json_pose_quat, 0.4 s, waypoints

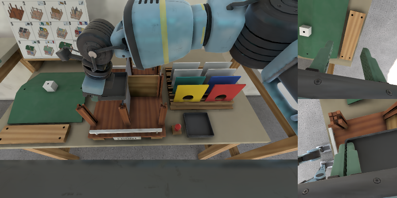R 424 180 971, -2 36 -93, 100 2 -1, 2. L 424 410 1103, -1 1 -100, -100 -2 1, 50. Base. Head 0 56. Camera 178 0 1316, 57 0 -82, 0 -100 0
{"right": {"position": [0.424, 0.180, 0.971], "rotation": [0.137, -0.688, -0.702, -0.124], "gripper": 0.002}, "left": {"position": [0.424, 0.410, 1.103], "rotation": [0.000, 0.713, -0.701, -0.005], "gripper": 0.050}, "base": [0.000, 0.000, 0.000], "head": [-0.002, 0.970]}

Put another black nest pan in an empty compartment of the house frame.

{"right": {"position": [0.430, 0.204, 0.971], "rotation": [0.135, -0.688, -0.701, -0.128], "gripper": 0.000}, "left": {"position": [0.423, 0.410, 1.104]}}
